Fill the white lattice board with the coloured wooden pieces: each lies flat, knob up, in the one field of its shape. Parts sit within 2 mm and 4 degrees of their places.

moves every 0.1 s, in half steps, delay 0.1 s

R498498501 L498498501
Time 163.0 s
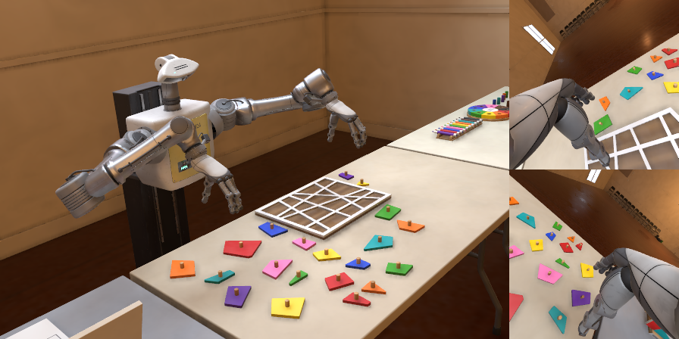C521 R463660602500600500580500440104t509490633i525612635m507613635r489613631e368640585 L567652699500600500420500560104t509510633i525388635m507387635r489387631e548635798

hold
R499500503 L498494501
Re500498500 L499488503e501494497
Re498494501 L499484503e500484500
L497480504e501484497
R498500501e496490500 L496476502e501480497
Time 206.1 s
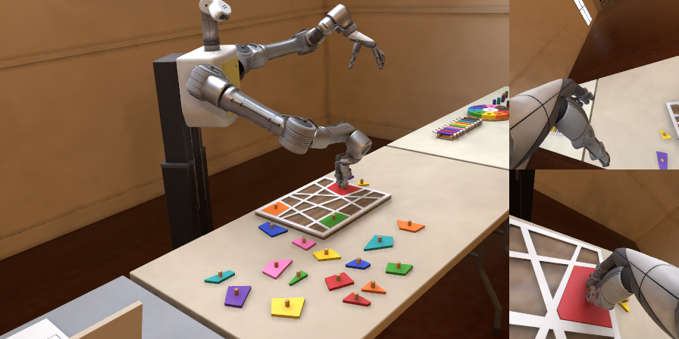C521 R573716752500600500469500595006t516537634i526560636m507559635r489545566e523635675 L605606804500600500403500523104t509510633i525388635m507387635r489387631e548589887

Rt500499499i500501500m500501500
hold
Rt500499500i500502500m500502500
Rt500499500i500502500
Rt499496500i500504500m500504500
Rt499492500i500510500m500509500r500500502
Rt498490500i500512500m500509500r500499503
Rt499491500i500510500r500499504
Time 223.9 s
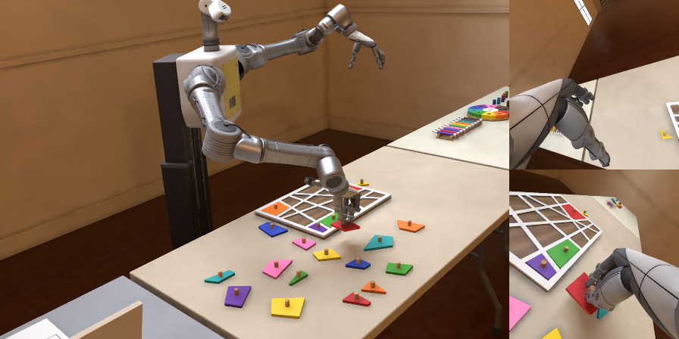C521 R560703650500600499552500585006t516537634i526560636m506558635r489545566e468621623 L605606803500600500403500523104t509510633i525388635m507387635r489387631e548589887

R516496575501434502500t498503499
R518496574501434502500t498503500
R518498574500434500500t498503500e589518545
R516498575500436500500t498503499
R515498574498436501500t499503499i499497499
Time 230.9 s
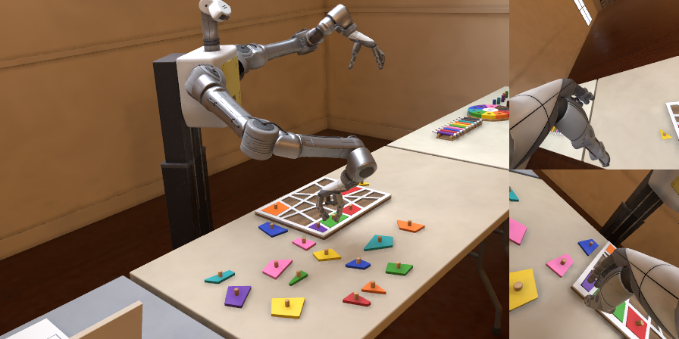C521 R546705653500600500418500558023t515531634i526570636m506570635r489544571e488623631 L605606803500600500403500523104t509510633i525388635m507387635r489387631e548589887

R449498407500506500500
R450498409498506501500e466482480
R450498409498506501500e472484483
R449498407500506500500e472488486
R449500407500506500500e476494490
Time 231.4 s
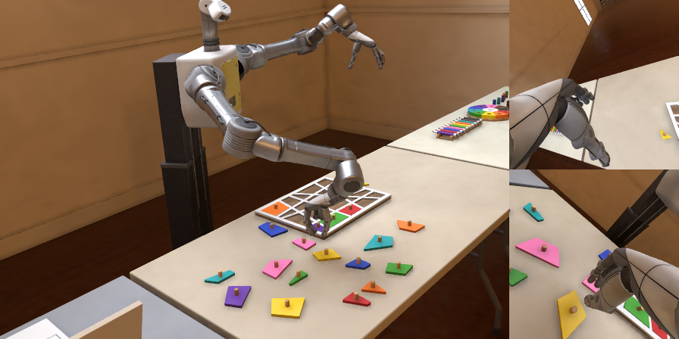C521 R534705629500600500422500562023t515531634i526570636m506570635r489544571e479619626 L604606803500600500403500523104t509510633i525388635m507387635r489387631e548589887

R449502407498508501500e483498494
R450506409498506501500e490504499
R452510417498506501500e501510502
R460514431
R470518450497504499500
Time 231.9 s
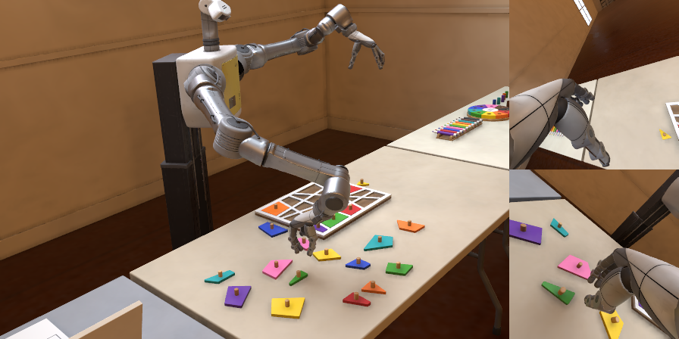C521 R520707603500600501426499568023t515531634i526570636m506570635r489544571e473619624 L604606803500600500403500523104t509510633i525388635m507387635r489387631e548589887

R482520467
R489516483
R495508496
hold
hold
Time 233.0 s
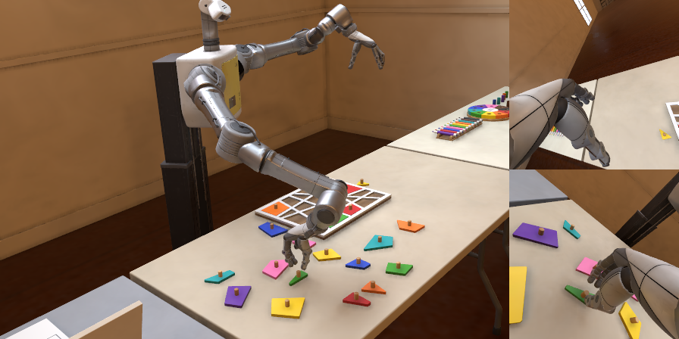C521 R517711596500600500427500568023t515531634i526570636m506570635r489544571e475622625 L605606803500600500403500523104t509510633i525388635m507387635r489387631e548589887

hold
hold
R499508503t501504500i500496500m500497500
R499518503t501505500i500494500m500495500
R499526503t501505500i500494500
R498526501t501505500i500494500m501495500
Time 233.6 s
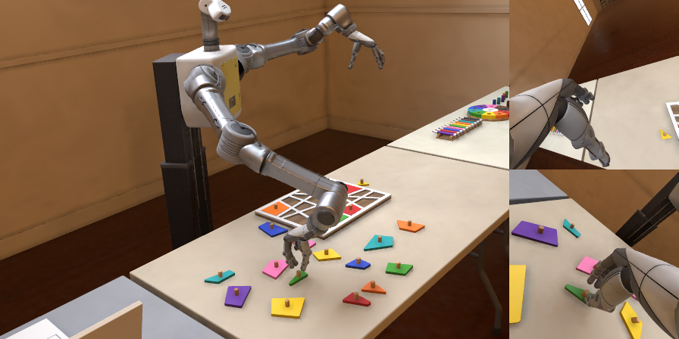C521 R517713596500600500427500569017t516534634i526567636m506567635r489544571e476623626 L604606803500600500403500523104t509510633i525388635m507387635r489387631e548589887

R498520501t501504500i500494500m501495500
R499512503t501504500i500494500m500495500
R497504504i500493499m500495500
R497500504t500504499i499498499m500499499r500500499
Rr500500497
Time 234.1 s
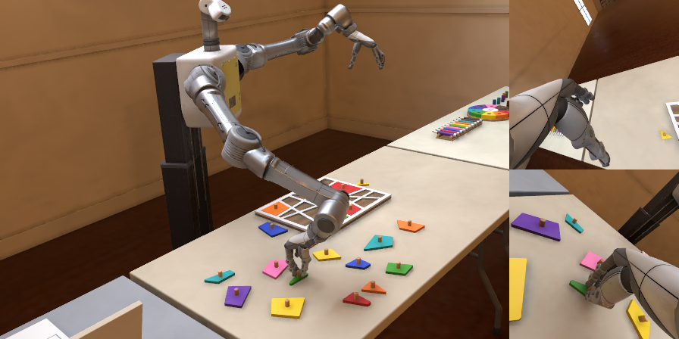C521 R517718596500600500427500569005t516538635i526559636m507561636r489544571e479627629 L604606803500600500403500523104t509510633i525388635m507387635r489387631e548589887

hold
Rr500500497
hold
R497494504
R497480504
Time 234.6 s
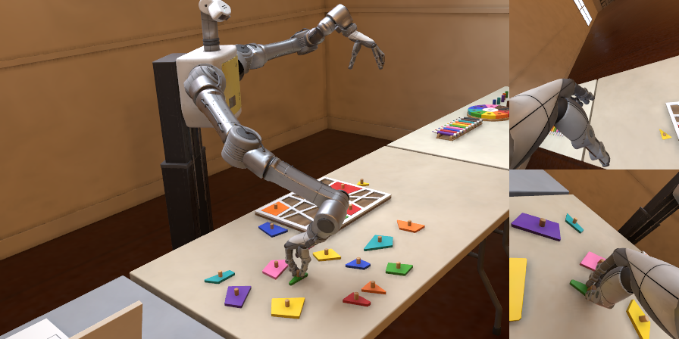C521 R517719596500600500427500568006t517539634i526560636m507562635r489544567e478627628 L605606803500600500403500523104t509510633i525388635m507387635r489387631e548589887

R498464508
R498450526500502500500
R496444548e460454472
R495448574502504499500e458452473
R494456592
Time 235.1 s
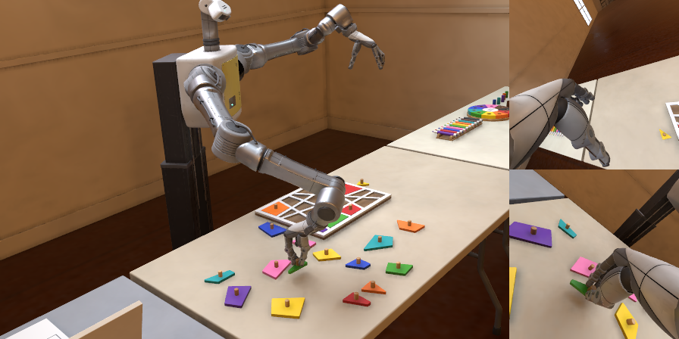C521 R517708603500600499428501569006t517539634i526560636m507562635r489544567e468616622 L604606803500600500403500523104t509510633i525388635m507387635r489387631e548589887

R495470603503504501500
R497484607503506501500
R498492608
R495496608502504499500
R495498608502506499500e500502500
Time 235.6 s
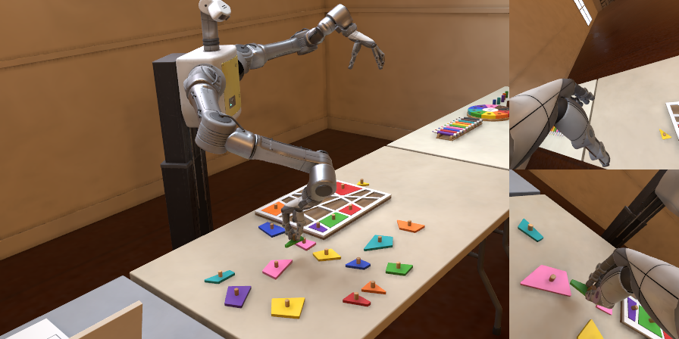C521 R516703631500600499430501572006t517539634i526560636m507562635r489544567e460612619 L605606803500600500403500523104t509510633i525388635m507387635r489387631e548589887

R496498609503506501500e508506502
R498498608503504501500e514510504
R498500608502504499500
R498500608502506499500
R495500608
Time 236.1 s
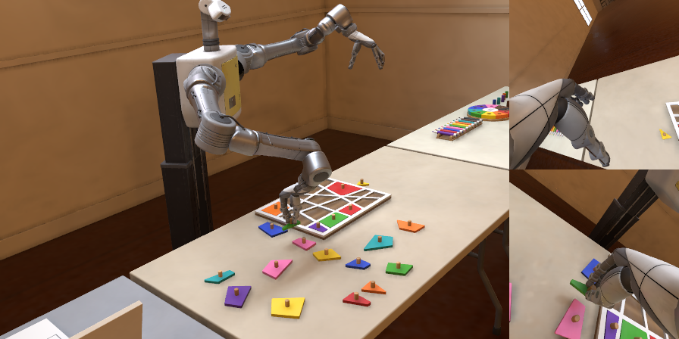C521 R515703659500600499434501575006t517539634i526560636m507562635r489544567e462614620 L605606803500600500403500523104t509510633i525388635m507387635r489387631e548589887

R495500608502504499500t499503499r500500499
R495502608502506499500
R497506607502506499500
R497512602502504499500t499503499
R498518588502504499500t499503499e539540524
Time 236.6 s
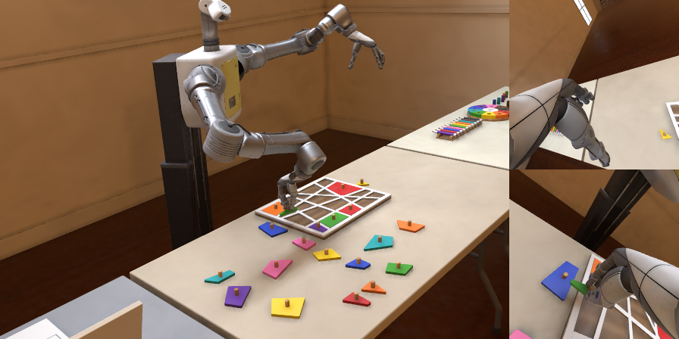C521 R515704687500600499437501578006t517539634i526560636m507562635r489544566e469624624 L604606803500600500403500523104t509510633i525388635m507387635r489387631e548589887

R497524570t499503499
R496526548502502499500t499503499
R495524528t499503499
R498514513t499503499
Rt499503499
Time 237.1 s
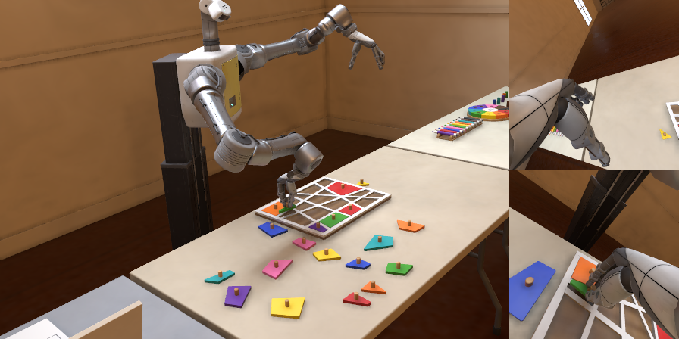C521 R514710702500600500438500579006t517539634i526560636m507562635r489544566e474631628 L605606803500600500403500523104t509510633i525388635m507387635r489387631e548589887

Rt499503499
Rt499503499
Rt499503499
Rt499503499
R497498499t499503499
R496500497t499503499
Rt499503499i500498499
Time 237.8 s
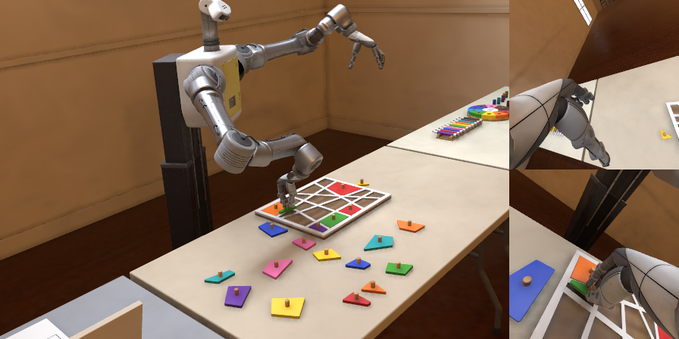C521 R514711702500600500438500579006t517539634i526560636m507562635r489544566e473631628 L605606803500600500403500523104t509510633i525388635m507387635r489387631e548589887

Rt499503499
R500498500t499503499
Rt499503499
R498500501502500499500t499503499
R501504502506500494500t499503500
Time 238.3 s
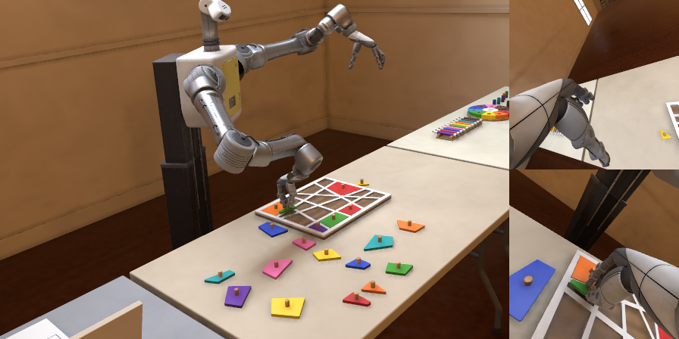C521 R514711701500600500438500579006t517539634i526560635m507562635r489544566e473631628 L605606803500600500403500523104t509510633i525388635m507387635r489387631e548589887

R501508502509500491500t499503500
R498508501509500488500t499503499
R497506499509500491500t499503499
R496506497t499503499
R494506497501500497500t499503499
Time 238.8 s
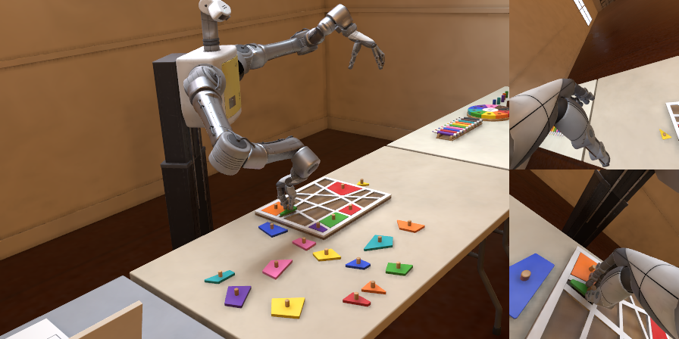C521 R515713702508599508438499579006t517539634i526560635m507562635r489544566e469632627 L604606803500600500403500523104t509510633i525388635m507387635r489387631e548589887

R491506496t499503499
R491506496498500501500t499503499
R497506499493500508500t499503499
R502506504490500510500t499503499
R505506504490500510500t499503499i500499500
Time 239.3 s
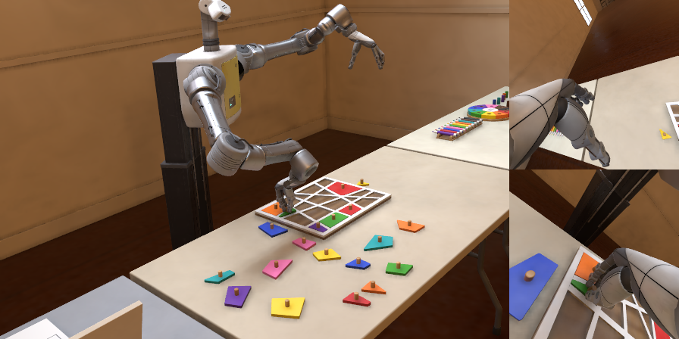C521 R514715701505600505438499579005t517539634i526559635m507562635r489544566e471633628 L604606804500600500403500523104t509510633i525388635m507387635r489387631e548589887

R502504504491500509500t499503499
R500502504t499503499
Rt499503499
Rt499503499
Rt499503499
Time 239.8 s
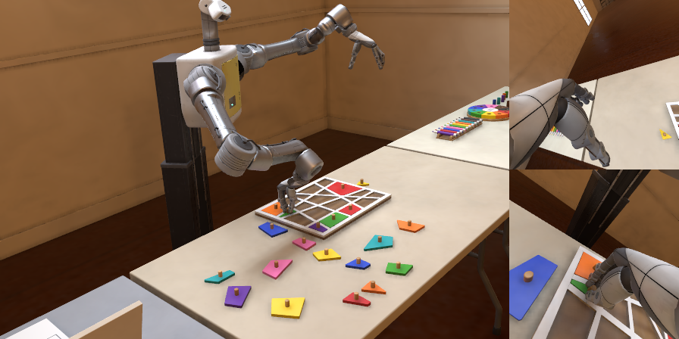C521 R514716701500600500438500579005t517539634i526559636m507562635r489544566e474634629 L605606803500600500403500523104t509510633i525388635m507387635r489387631e548589887

Rt499501500m500499500
Rt500500501i500499500m500499500
Rt500499500i500501500m500501500
hold
Rt500499499i500502500m500502500
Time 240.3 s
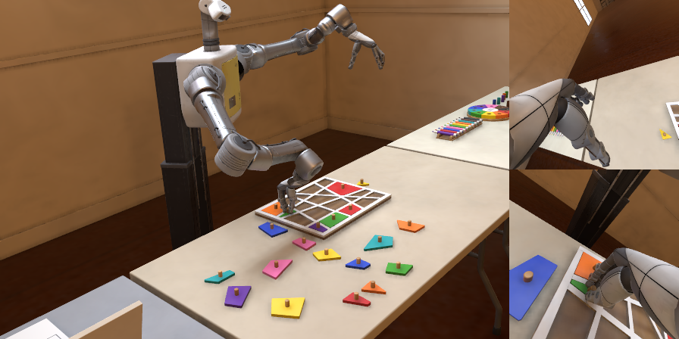C521 R514716701500600500438500579008t516538634i526560636m507563635r489544566e474634629 L605606804500600500403500523104t509510633i525388635m507387635r489387631e548589887

Rt500499500i500502500m500502500
Rt499495500i500505500m500505500
Rt499493500i500509500m500507500r500500502
Rt499495500m500505500r500500504
hold
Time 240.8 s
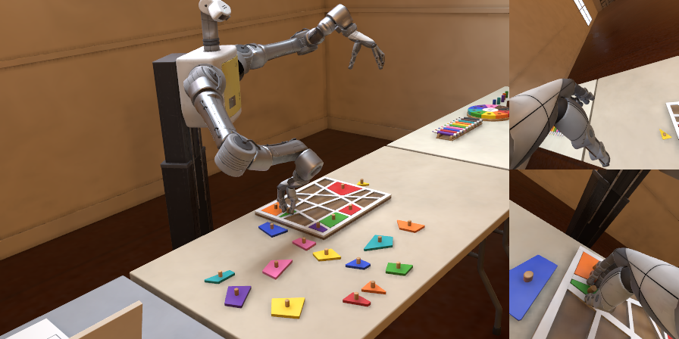C521 R514716701500600500438500579022t515531634i526569636m507570635r489544568e474634629 L605606803500600500403500523104t509510633i525388635m507387635r489387631e548589887

Ri499502500r500500503
hold
R497492499
R497478499
R495464496
R490454485
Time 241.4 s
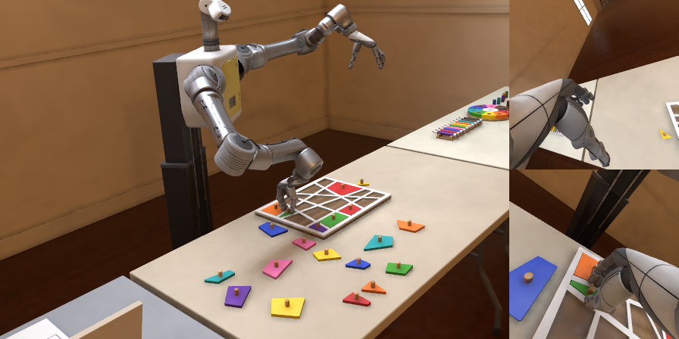C521 R514713701500600500438500579024t515531634i525571636m507571635r489544571e473631628 L605606803500600500403500523104t509510633i525388635m507387635r489387631e548589887

R476456470
R462468448500502500500
R452486433
R449498428500502500500
R455508436
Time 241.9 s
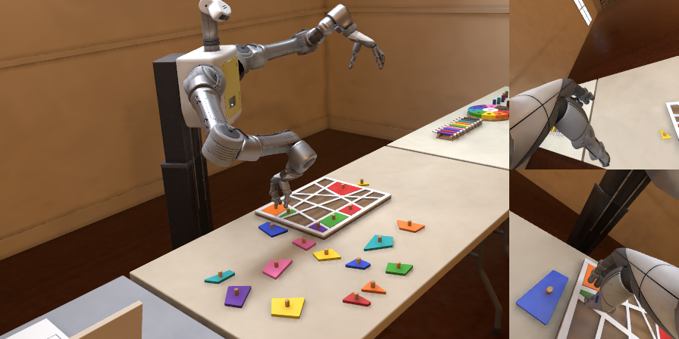C521 R506705689500600500439500579024t515531634i525571636m507571635r489544571e460620621 L604606803500600500403500523104t509510633i525388635m507387635r489387631e548589887

R464518447500502500500
R473524463
R483524477
R492518490
R495508498
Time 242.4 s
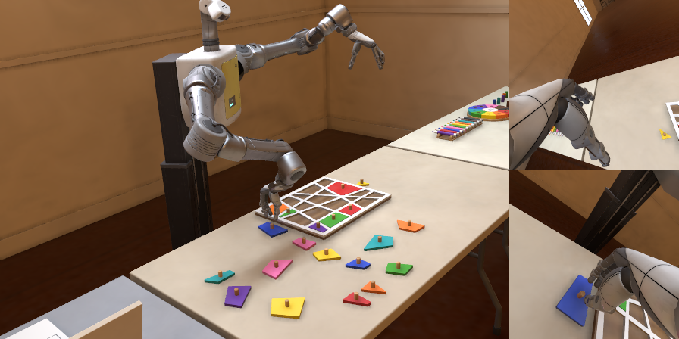C521 R499711678500600500440500580024t515531634i525571636m507571635r489544571e453617619 L605606803500600500403500523104t509510633i525388635m507387635r489387631e548589887

hold
R498498501
hold
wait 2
R501498502
hold
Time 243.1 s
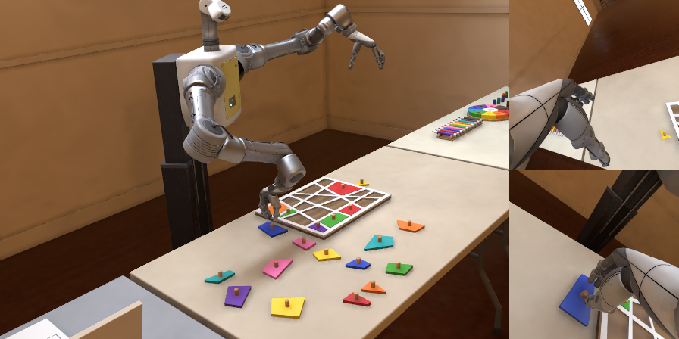C521 R498711678500600500440500580024t515531634i525571636m507571635r489544571e453618619 L605606803500600500403500523104t509510633i525388635m507387635r489387631e548589887

hold
hold
R496510502t501504500i500496500m500497500
R496520502t501505500i500495500m500495500
R496526502t501505500i500494500
R496528502t501504500i500494500m500495500
